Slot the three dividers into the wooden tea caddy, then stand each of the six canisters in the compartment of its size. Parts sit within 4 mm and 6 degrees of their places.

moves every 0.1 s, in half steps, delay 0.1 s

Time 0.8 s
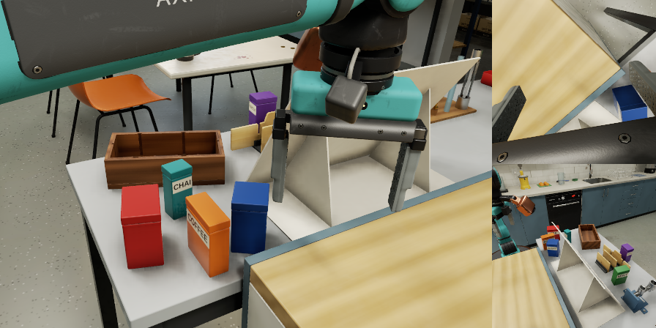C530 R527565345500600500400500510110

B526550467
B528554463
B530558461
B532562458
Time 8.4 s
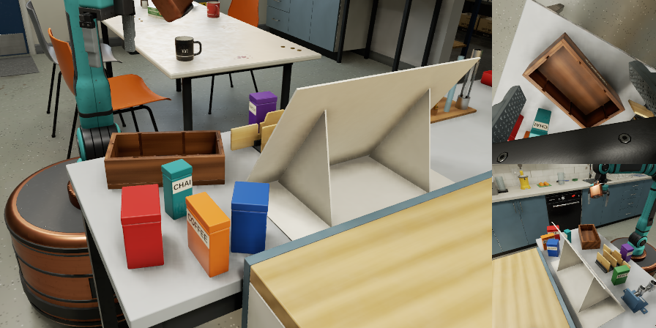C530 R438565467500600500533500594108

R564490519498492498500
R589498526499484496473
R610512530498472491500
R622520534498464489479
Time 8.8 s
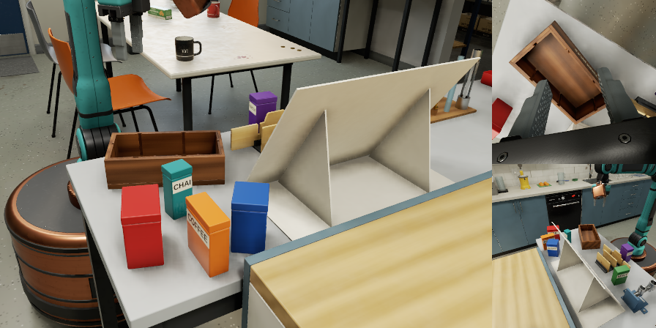C530 R448564469501600500529500596049

R626526535498458487500
R628530535498454487500
R628530535499454485500
R628532535499452485500
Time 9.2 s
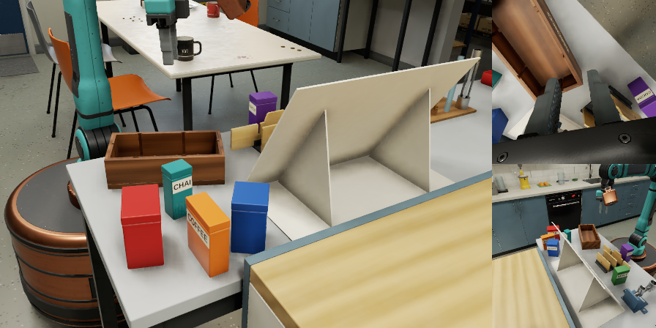C530 R468568475507600500506500600029

R628534535501452484500
R627536537501452486500
R625538537503452486500
R623540537503454486500
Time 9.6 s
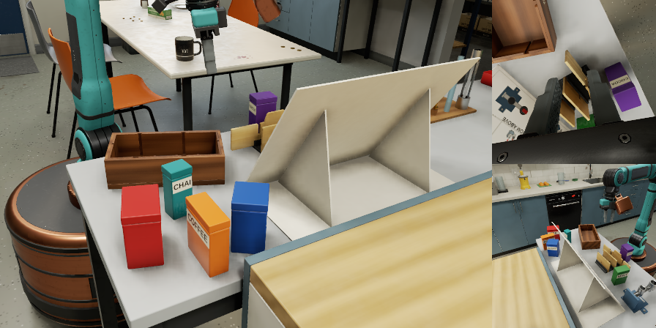C530 R488574480513599503480500598029

R621546538505454487500
R619552538505458487500
R609560536504466489500
R594564531504474493500
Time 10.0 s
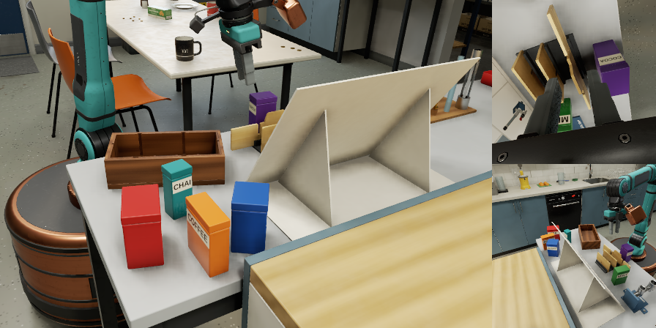C530 R507582486518598509457500590029

R569560524503484495500
R546552517
R522532511
hold
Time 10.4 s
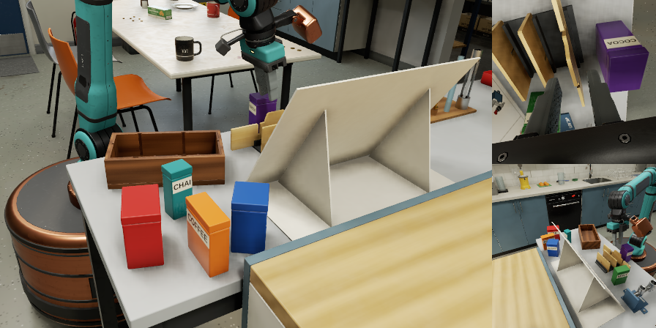C530 R519592490520597512449500586029

R501504504
hold
hold
hold
hold
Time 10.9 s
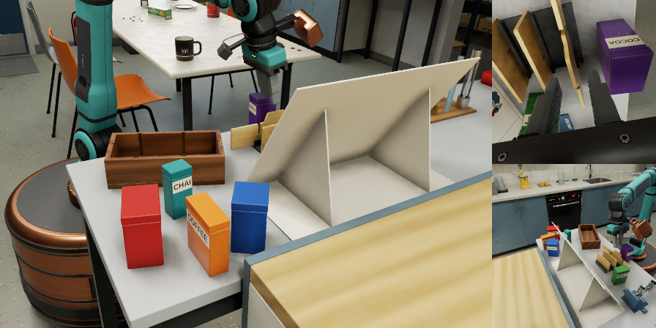C530 R519593490520597512449500586029

hold
R497496504
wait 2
R502512500
R505530497
R510554500
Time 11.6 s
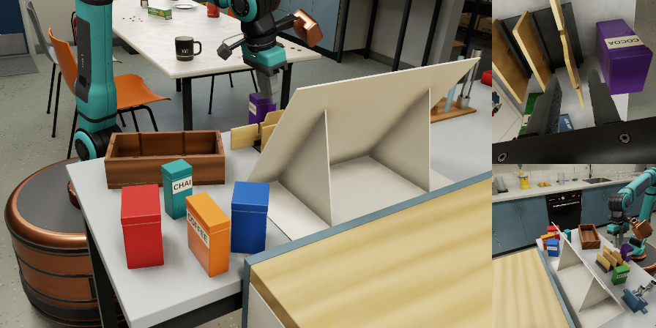C530 R519594490520597512449500586029

R514566503
R513564509
R511554508
R505532507
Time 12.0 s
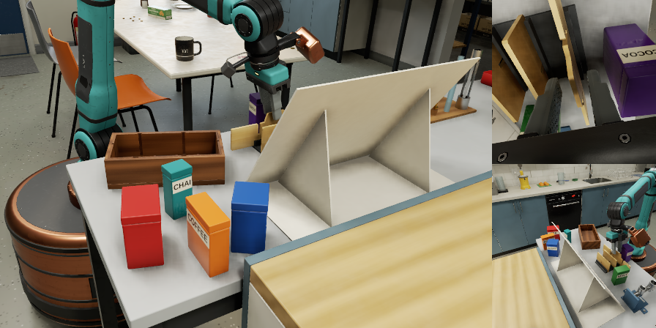C530 R522604490520597512449500586029

R501516504500502500471
hold
hold
hold
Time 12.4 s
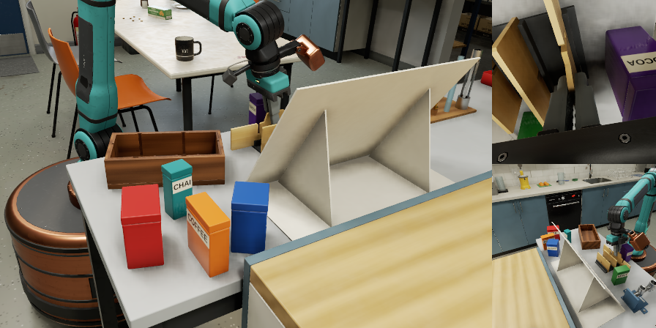C530 R522607491520597512449500586005

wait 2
R500494502
R500478502
R498458502
R496426499498508500500
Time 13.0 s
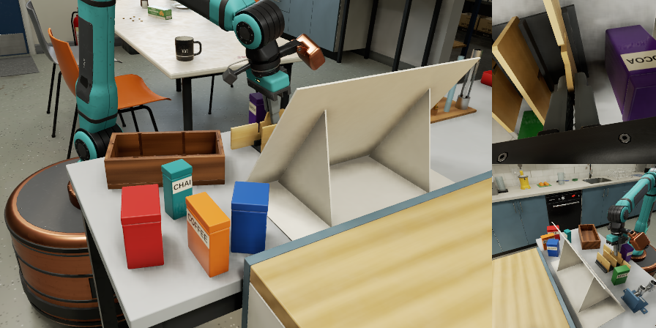C530 R522606491520597512449500586004

R493402496498518500500
R487392491500538500500
R480398486500556498500
R477414483500568498500
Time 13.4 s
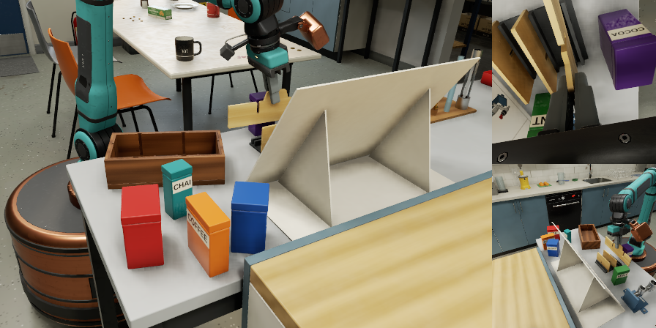C530 R521592490522597510460500592004

R475430481498574498500
R473440480498574498500
R471448480498574500500
R467452479498574500500
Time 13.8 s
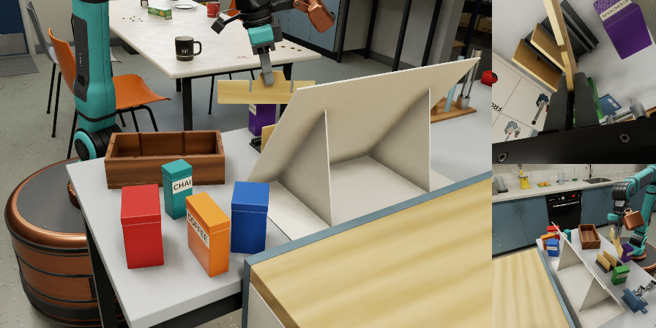C530 R517581486525597500499500600004

R465454479498574500500
R464456477498574498500
R462460476498574498500
R458462475498576498500
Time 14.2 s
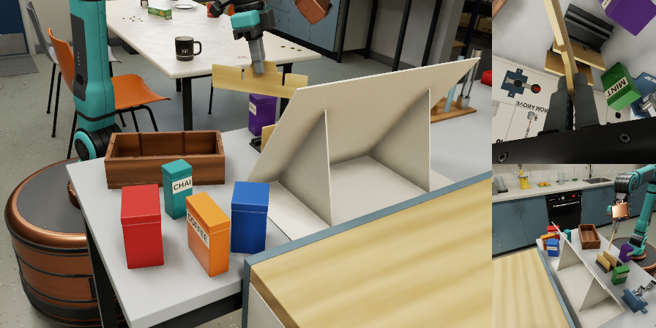C530 R512574483523597490539500592004

R456464475498576500500
R452466474498576500500
R452470472498574500500
R450472474498574500500
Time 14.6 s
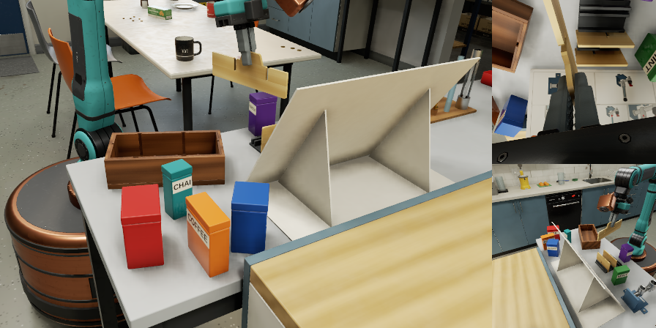C530 R505569478518597481573500568004

R450474474498574500500
R448478473498574502500
R446480473498574502500
R446484473498574502500
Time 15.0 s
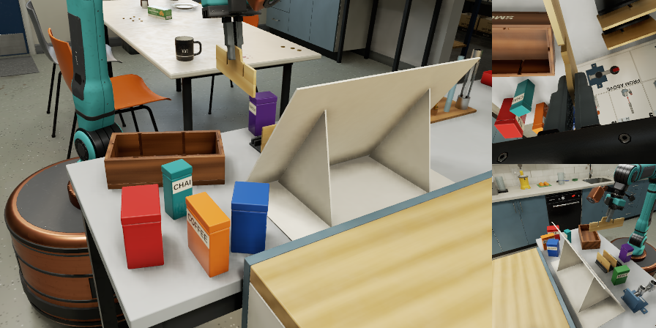C530 R498565473509596475594500533004

R444488473498574500500
R444492473498574500500
R444494473498574502500
R446498475498576502500
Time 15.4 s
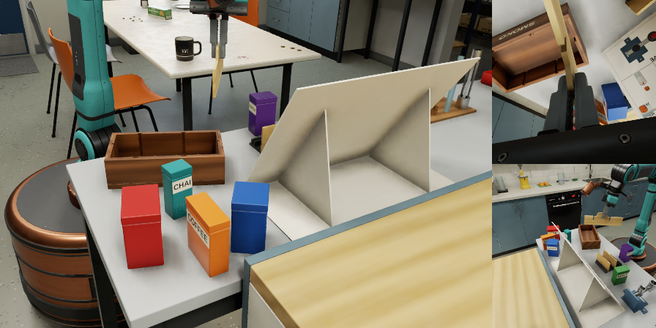C530 R489564469499596473600499492004

R446502475498576502500
R446506475500576502500
R445510477500574502500
R447514477500574502500
